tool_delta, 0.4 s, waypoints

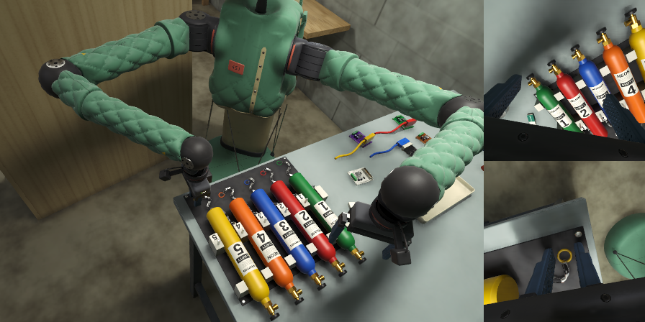R -47 820 537, 0 100 0, -46 0 89, 27. L 334 610 305, 0 100 0, -96 0 26, 110. Camera 832, 9 76 65, 99 -12 0

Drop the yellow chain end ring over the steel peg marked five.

R500500500500500500473 L500500500500500500500
